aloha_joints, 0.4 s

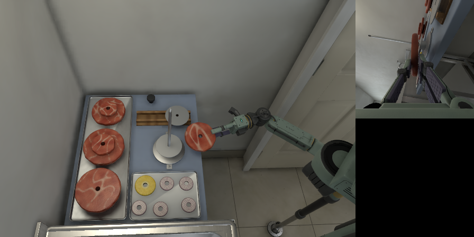R joints 109 49 -106 117 -44 53 -4, 637 4 53, 43 90 6, 17 -1 -99, 15. Torso joints 608. Base. Camera 388 591 1089, 33 -43 -84, -75 -66 4
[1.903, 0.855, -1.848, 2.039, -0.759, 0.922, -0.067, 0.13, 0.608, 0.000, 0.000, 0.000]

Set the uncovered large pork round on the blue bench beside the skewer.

[1.966, 0.769, -1.957, 1.973, -0.727, 0.933, -0.090, 0.10, 0.607, 0.000, 0.000, 0.000]
